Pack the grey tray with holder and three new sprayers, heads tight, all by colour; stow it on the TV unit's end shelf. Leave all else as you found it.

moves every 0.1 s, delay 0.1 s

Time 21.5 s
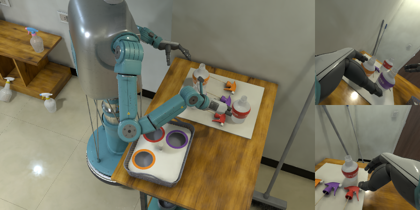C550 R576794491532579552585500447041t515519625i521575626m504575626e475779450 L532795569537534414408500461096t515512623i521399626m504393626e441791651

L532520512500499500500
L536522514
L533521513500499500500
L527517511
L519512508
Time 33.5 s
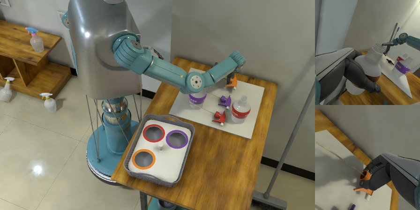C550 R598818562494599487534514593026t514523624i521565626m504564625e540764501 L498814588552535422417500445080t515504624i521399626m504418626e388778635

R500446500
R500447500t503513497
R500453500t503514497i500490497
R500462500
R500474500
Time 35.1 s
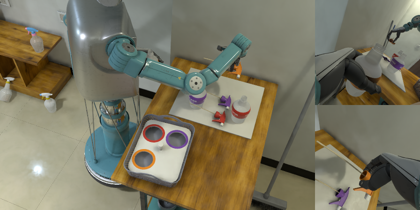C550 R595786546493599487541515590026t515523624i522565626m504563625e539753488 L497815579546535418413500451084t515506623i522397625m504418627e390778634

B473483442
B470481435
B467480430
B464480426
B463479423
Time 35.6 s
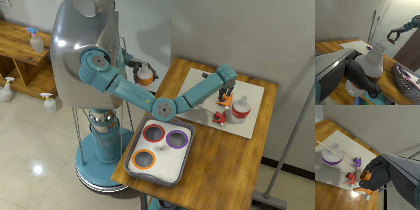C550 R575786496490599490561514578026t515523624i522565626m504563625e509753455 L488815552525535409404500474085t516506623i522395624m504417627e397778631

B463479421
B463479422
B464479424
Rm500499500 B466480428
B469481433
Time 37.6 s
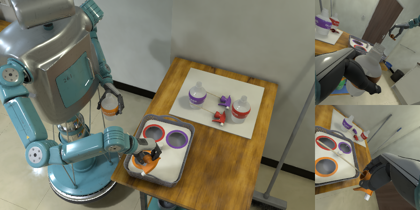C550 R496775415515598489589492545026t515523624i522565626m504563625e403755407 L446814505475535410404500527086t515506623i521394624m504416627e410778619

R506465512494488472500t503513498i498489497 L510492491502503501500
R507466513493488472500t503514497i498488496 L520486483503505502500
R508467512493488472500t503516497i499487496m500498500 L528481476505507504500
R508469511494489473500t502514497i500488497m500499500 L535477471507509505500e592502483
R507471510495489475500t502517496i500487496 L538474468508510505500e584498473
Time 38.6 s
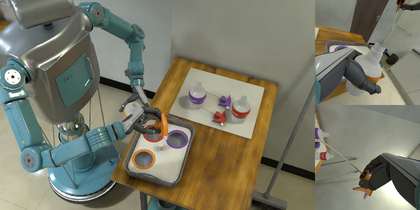C550 R507735429595530499518445581026t516523625i521565626m505563625e397768412 L480791475442547433419475552086t515506623i521394624m504416627e480775592

R510469510493489472500 L546465459508512506500
R509471510494490475500 L541468463507511505500i499515504
R508476508495492479500 L534473469506509505500
R506483506496494484500 L524480477505506504500
R504488504497496489500 L516487485503504502500
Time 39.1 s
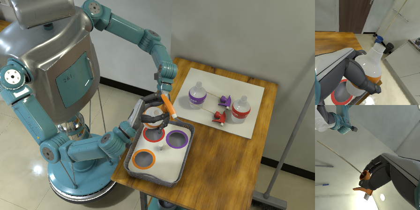C550 R511721433599492514484451586026t515523625i521565626m505563625e409769422 L498777459427548451432461562086t515506623i521394624m504416627e494763569

R502494503498498494500 L509493493
R501497501
hold
L500500499
hold
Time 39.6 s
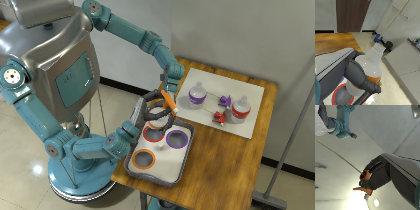C550 R512718434597485517478455586026t515523625i521565626m505563625e413768424 L501774457426548453434459563086t515506623i521394624m504416627e496759561

L500500500
hold
R500500500500500501500
R501499501501500503500
R501498501502501505500e496497493 Lt500481502i499516504
R502498502503501507500
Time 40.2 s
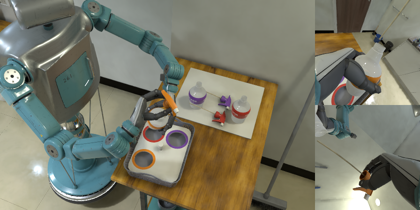C550 R512718435598488517480453586026t515523625i521565626m505563625e413767424 L501774456426548453434459563086t515506623i521394624m504416627e495759561

R502498502504501507500
R502500503503501506500
R501502503502501504500
hold
hold
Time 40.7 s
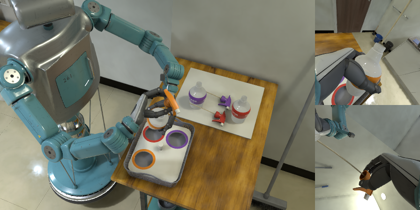C550 R513719436599497514486447584026t515523625i521565626m505563625e411767421 L501774456426548453434459563086t515506623i521394624m504416627e495759561

hold
R500499500499501500500 L501498499
R500499500499501501500 L501496498
R500500500499501501500 L502493496
R500502500500501500500 L503490494501501500500
R499507500 L503487493501501499500
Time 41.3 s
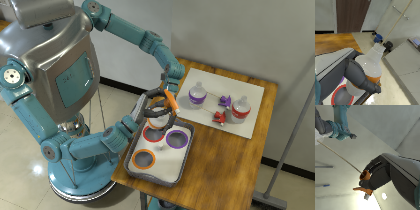C550 R513719436599498513488448585026t515523625i521565626m505563625e411766421 L502772455426548453434459563086t515506623i521394624m504416627e496758560

R498514502 L503486493
R496522506501501499500 L504486493
R496528509e489519509 L504486493500500499500
R496528510 L503487493
R496525509500500499500 L503488493
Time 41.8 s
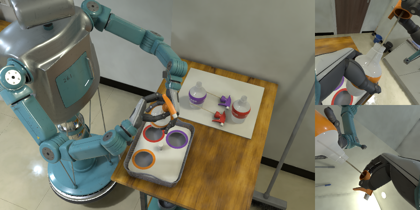C550 R512729438599497512489447584026t515523625i521565626m505563625e407773424 L504765452426549454434459563086t515506623i521394624m504416627e497753555

R497517507 L502491495
R499511505 L502494498501500500500
R500505503
hold
Li498517504
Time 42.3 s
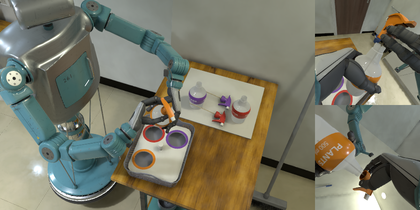C550 R511736441599496511488447584026t515523625i521565626m505563625e404778428 L505762450426550455434459563086t515506623i521394624m504416627e498750552

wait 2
R500502501 L500499499
R500504502500501501500
R500506503 L500497498
R499506503 L500496498499500499500
R499505503 L500496498
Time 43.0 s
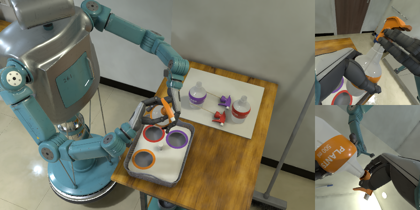C550 R511737442599497511489447584026t515523625i521565626m505563625e404779428 L505761449426550455434459563086t515506623i521394624m504416627e498750551

R499504502 L501497499
R499504502 L501497499
R499504502 L500498499
R499504502499503501500t503514497 L500498499
R499502503499506503500t503515496i499488496
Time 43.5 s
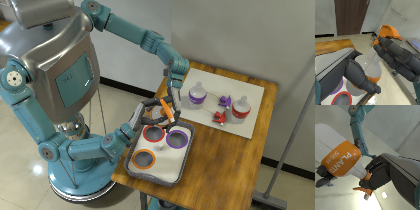C550 R510739443599497510489447584026t515523625i521565626m505564625e403780430 L505760449426550455434460563086t514506623i520394624m504416627e498749551

R500502504498511507500t503517496i499487496m500498500
R500502504497516509500
R499501504496517509500m500498499
R499500506497515507500
R500500505498512506500
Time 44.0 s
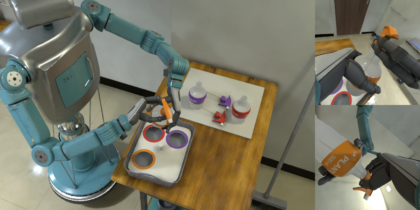C550 R510740443599508488514451586025t515524625i521565625m504563626e397779423 L505760449426550455434460563086t514506623i520394624m504416627e498749551

R500501504499510505500
R500501502499508504500t502509498i500493498m500499500 Lt503482502i499515503
Rt500501500i500499500m500499500
Rt500499500i500501500m500501500
Rt500499500i500502500m500502500
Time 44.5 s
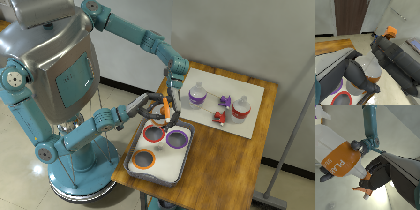C550 R510739443595513472531454584026t515523625i521565626m504563625e399782429 L505760449426550454434460563080t513504623i520400626m504419626e498749551

Rt500499500i500502500m500503500
Rt501498500i500502500m500503500
Rt501493500i500508500m500511500
Rt501494499m500511499
Rt500498500m500508500
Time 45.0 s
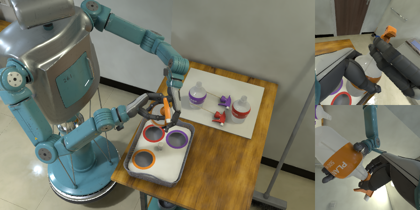C550 R510740444595514472531455584035t515519625i521569626m504569625e399782429 L505759448426550454434460563082t516505623i520399626m504418627e498749551

Rt500502500m500502500
R497500501m500499500 L500500501500501499500
R492499503500501499500m500498500 L501501501501502499500
R485498506t499501500 L502501503501502498500
R479496508499498499500 L503501504501504496500
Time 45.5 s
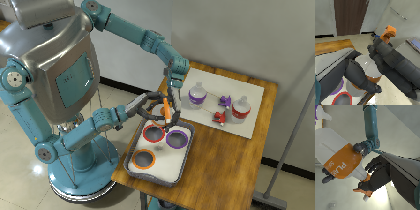C550 R509740444595514472531455583042t516518625i521575626m504576625e398783430 L505760449426551456434460564084t516506623i520397625m504417627e498749550

R479493507498492502500 L504502506501505494500
R485490504495484507500e494475462 L505503507502507492500
R490488501493479510500t500499500i500502500m500502500 L506504508502508491500i500516503
R491488500492478511500 L507503509502509490500
R490490501491478510500 L508504511503509490500
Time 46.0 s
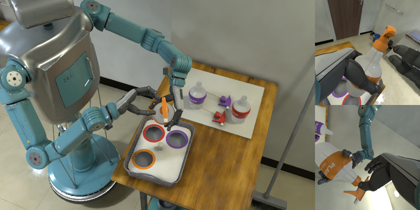C550 R500736448597520490517462591042t515518625i521575626m504575625e394776418 L507761452429561465437466570085t516506623i520396625m504417627e499746551

R490492503491479509500 L508504511503510489500
R492495503491479510500 L508505511503510489500
R497499502491480510500 L508504511503510489500
R501501501490480510500 L508504511503510489500t498481503
R503502499489480510500 L508503510502510489500
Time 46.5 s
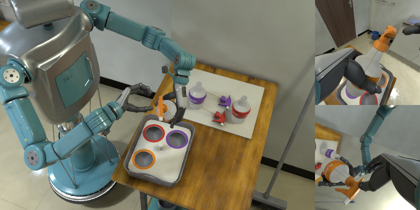C550 R496733450590538521486479597044t515517625i521577626m504577625e401760409 L512764459437575481444474579086t516507623i521395624m504417627e500743551

R504502498489480511500 L507504510502509489500
R505503498488480512500 L506504509502508490500
R506503499488481512500 L506503508502507492500
R508505501489484511500 L505502507502506493500
R508507502491488509500 L504502505502505495500
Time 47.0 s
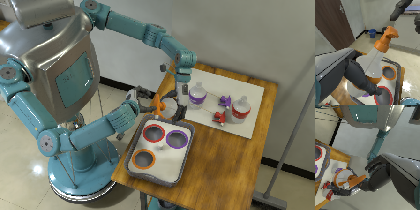C550 R497735450568560541454492588044t515517625i521577626m504577625e418741412 L516767464450586493453480586087t514509623i521399626m504417627e500741552

R506506502494492507500 L502501503501504497500
R504504501497496504500 L501500502500502498500
Re502492500 Lt501478503i499512503
R500501500499500500500
hold
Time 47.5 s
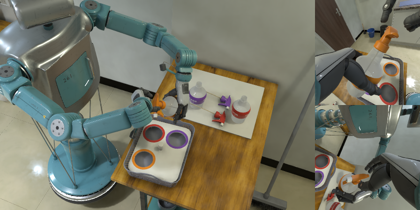C550 R499738451556571544443495582044t515517625i521577626m504577625e426731418 L517767466455589497457481588086t514509623i521399626m504417627e501740553

hold
R502503502497497498500
R504507504495493496500e504492505
R507511506494492496500e506492508
R509513507495494496500e507496509 Lt502479502
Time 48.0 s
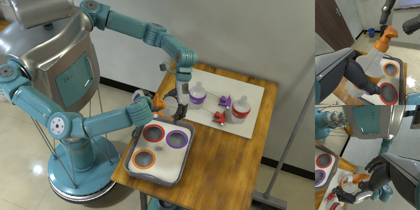C550 R500740452556571543438500579044t515517625i521577626m504577625e427729419 L517767466455589497457481588085t514508623i521399626m504417627e501740553

R508512507497497498500
R506508505
R503505503502504502500 L500500500499499499500
R501502501506508505500 L500500500498497498500
R500500500512515509500 L500500500496495497500
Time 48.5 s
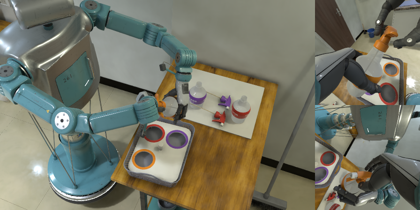C550 R503745455556571543436504577044t515517625i521577626m504577625e429729422 L517767466456590496457482588083t516505623i521398625m504417627e501740553

R500499501517522513500 L500500500494492496500
R499500500522528517500 L500500500492489494500e502508523
R499499500526532519500 L501500500490488492500
R499499501526532519500 L500500500488486491500
R499499501526531519500m500499500 L500500500487484491500
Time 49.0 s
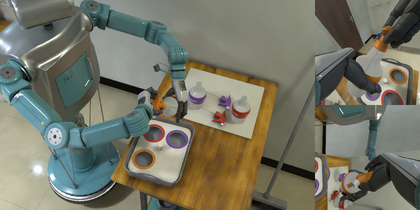C550 R503745455556571542477465591045t514516625i521577626m504577625e420743415 L518767465467592479442497582083t516505623i521398625m504417627e501744562

R500499501525530518500t503501499 L501500501486482490500
R500499501524529517500t503502499 L501500501485481489500
R500499501522528517500 L501500500484480488500
R499500500522528517500t504502500 L501500500484479488500
R499500500521526515500 L501500500484479489500
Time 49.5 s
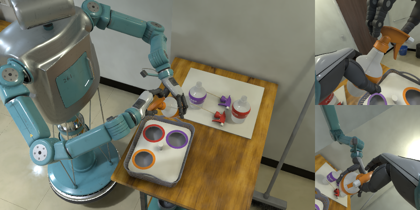C550 R504744455555571543539432562045t513517624i521577626m504577625e406755408 L519767464497586449423530556083t515505623i521398625m504416627e498755573

R499500501519524514500e485497491 L502500500485480489500
R500499502519524515500t504501501e493508501 L502500500485480489500
R501499502520525515500t505501501m500498500 L502500500485479489500
R501500500520527516500 L502501500485479489500
R501499499521529517500t504500500 L502500500485479489500
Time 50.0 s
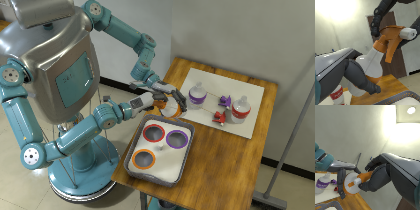C550 R503744456555571544576435510044t515518624i521577626m504578626e399757406 L520766464534565433419557515083t514505623i521398625m505416627e486773570

R502499499523531518500m500497499 L502501500485480490500e475522477
R502499498524532518500m500496499 L502501500486481490500
R502499498525533519500t501500500 L501500500488483490500
R501499498526535521500 L500500500489485491500
R500499499524533520500m499496499e533482518 L501500500490487493500
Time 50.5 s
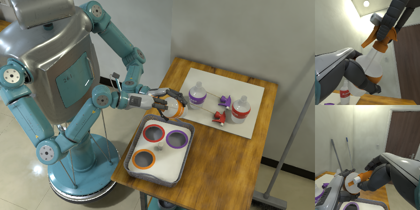C550 R504744456556570545579472446044t517517625i521577626m504577626e409765418 L522765464567538436434570473083t515505623i521398625m505416627e474784559

R500500499521529518500t499500500e525471504 L501501500492489494500
R500500498516522514500e517470497 L500500500494492496500
R500499498511515509500m500497499e511477497 L500500500496494498500
R500499499503506504500 L501500501498497499500
R499499500496496498500t499502499
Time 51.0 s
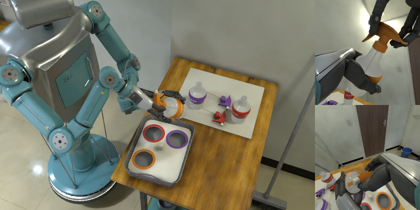C550 R504744455556570544548516413045t516516625i521577626m504576625e421754422 L522764464581522445448571453083t516505623i521398625m505416627e469785550

R495495496490487493500m500498499e485500483 L501500500
R488486491485480488500e475501475
R486483490479473484500t499499500e468506474
R489489494474467480500m500499499e462509474
R494495498472464478500m500502501e460506475
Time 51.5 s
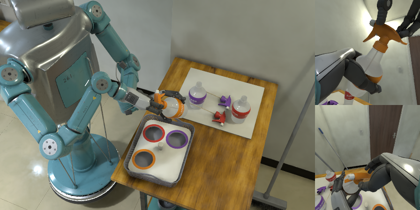C550 R501739453555571544569490428042t515518624i521577626m504574624e412754413 L522764465581521445449571452083t516505623i521398625m504416627e469785550

R497498499471463477500e462499476
R498499500474466479500
R499500499478470482500m500501500
R499500499480473484500
R500500499481476484500
